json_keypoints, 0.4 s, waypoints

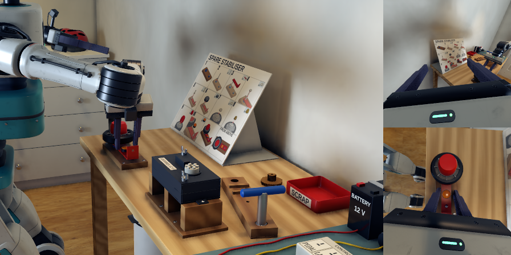R 366 -35 51, 0 41 -91, 100 0 0, 41. L 335 410 270, 80 -57 -17, -53 -81 24, 128. Base. Camera 122 -1586 560, 26 92 -28, 96 -27 2
{"right": {"points": [365.5, -83.7, 160.4, 335.3, -34.6, 50.8, 396.6, -34.7, 51.0]}, "left": {"points": [239.3, 479.2, 290.9, 296.1, 350.2, 288.2, 374.7, 470.3, 252.3]}, "base": [0.0, 0.0, 0.000]}

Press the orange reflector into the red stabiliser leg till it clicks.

{"right": {"points": [365.7, -80.7, 172.8, 335.6, -31.7, 63.1, 396.9, -31.7, 63.4]}, "left": {"points": [239.0, 479.1, 290.5, 295.8, 350.1, 287.9, 374.4, 470.3, 252.0]}, "base": [0.1, 0.1, 0.000]}
